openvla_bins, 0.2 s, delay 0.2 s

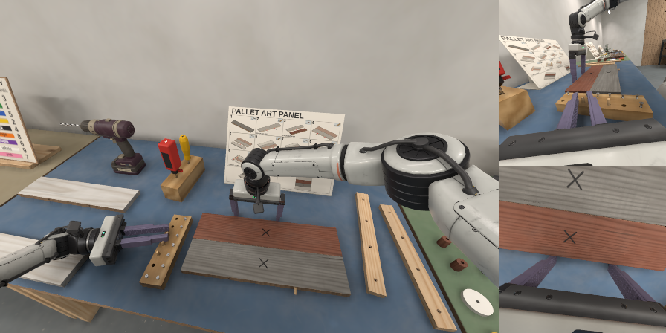R 24 167 672, 3 67 74, -99 -8 11, 128. L -254 197 593, 97 -3 26, 22 63 -75, 22. Base. Head 0 40. Camera 576, 0 -77 -64

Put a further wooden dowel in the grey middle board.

128 128 128 128 128 128 255 128 128 128 128 128 128 0 128 128 128 128 128
